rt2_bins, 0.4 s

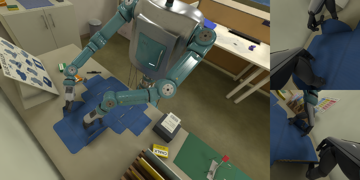R 651 -125 43, 37 20 -91, 53 76 38, 30, tips 16 15 108, 16 77 108, 6 44 74. L 615 33 17, 4 10 -99, -92 39 0, 47, tips 14 -5 124, 14 -89 126, 6 -44 72. Base. Camera 748 331 728, -55 -33 -77, -65 75 15

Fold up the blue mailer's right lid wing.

0 132 164 126 147 149 99 179 128 129 128 128 128 128 128 128 128 128 128 128 128 128 128 151 128 137 129 128 121 128 128 128 125 128 128 128
